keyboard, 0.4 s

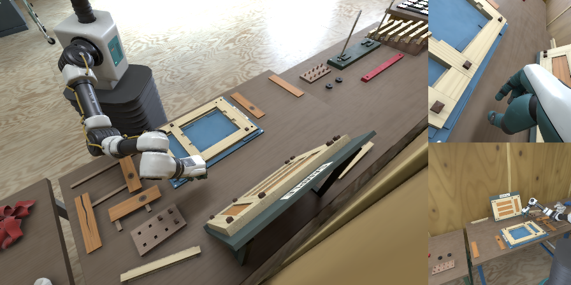R -107 668 373, 3 100 1, 82 -3 58, 10, tips 15 29 125, 15 64 126, 7 44 74, -10 40 66, -21 39 60. Base. Camera 1560, -5 79 61, 100 6 0

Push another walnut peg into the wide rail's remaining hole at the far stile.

> a71 s81 k1 j1
